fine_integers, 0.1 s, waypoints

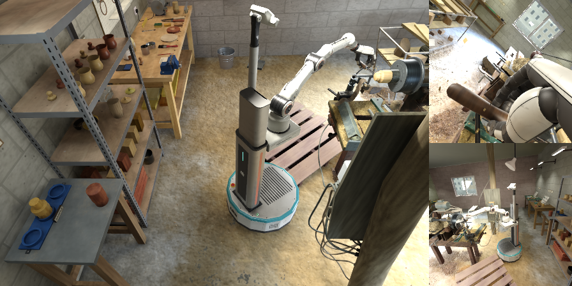R 951 31 273, 21 -22 -95, 85 -45 29, 26, tips 21 39 177, 30 86 178, 6 86 177, -18 82 172, -39 84 155. Base. Camera -969 -939 1387, 34 60 -72, 84 -53 -5
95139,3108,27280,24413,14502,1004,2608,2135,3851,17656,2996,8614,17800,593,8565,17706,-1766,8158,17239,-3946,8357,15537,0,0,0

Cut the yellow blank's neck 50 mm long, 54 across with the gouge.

95022,2671,27235,24491,14493,980,1209,1519,6628,16776,2887,7210,17316,652,7742,17395,-1707,7659,17048,-3943,8354,15538,-5,-5,-1
